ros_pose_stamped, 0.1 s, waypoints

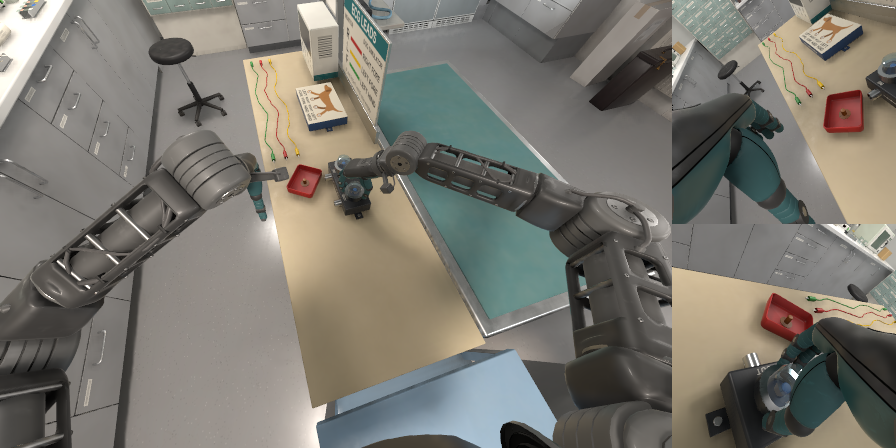R 594 -188 62, 0 0 -100, 73 69 0, 51, tips 15 14 124, 24 79 125, 5 80 125, -10 42 56. L 548 63 213, 0 0 -100, -100 0 0, 96, tips 15 12 123, 21 -106 124, 4 -106 125, -13 -107 122. Camera 221 -18 622, 44 -13 -89, -29 -96 0
right_pose: {position: {x: 0.5941, y: -0.1882, z: 0.0620}, orientation: {x: 0.395, y: 0.919, z: 0.002, w: 0.001}}
right_gripper: {position: 0.0511}
right_thumb: {thumb_x: 0.0151, thumb_y: 0.0136, thumb_z: 0.1244}
right_index: {index_x: 0.0239, index_y: 0.0794, index_z: 0.1255}
right_middle: {middle_x: 0.0055, middle_y: 0.0800, middle_z: 0.1254}
right_ring: {ring_x: -0.0099, ring_y: 0.0422, ring_z: 0.0557}
left_pose: {position: {x: 0.5476, y: 0.0628, z: 0.2129}, orientation: {x: 0.707, y: -0.707, z: 0.000, w: 0.000}}
left_gripper: {position: 0.0960}
left_thumb: {thumb_x: 0.0151, thumb_y: 0.0120, thumb_z: 0.1231}
left_index: {index_x: 0.0211, index_y: -0.1057, index_z: 0.1242}
left_middle: {middle_x: 0.0040, middle_y: -0.1062, middle_z: 0.1253}
left_ring: {ring_x: -0.0125, ring_y: -0.1069, ring_z: 0.1215}

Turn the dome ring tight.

right_pose: {position: {x: 0.5949, y: -0.1898, z: 0.0637}, orientation: {x: 0.545, y: 0.838, z: 0.002, w: 0.001}}
right_gripper: {position: 0.0361}
right_thumb: {thumb_x: 0.0181, thumb_y: 0.0476, thumb_z: 0.1154}
right_index: {index_x: 0.0219, index_y: 0.0612, index_z: 0.1222}
right_middle: {middle_x: 0.0054, middle_y: 0.0616, middle_z: 0.1202}
right_ring: {ring_x: -0.0108, ring_y: 0.0426, ring_z: 0.0556}
left_pose: {position: {x: 0.5477, y: 0.0623, z: 0.2128}, orientation: {x: 0.707, y: -0.707, z: 0.000, w: 0.000}}
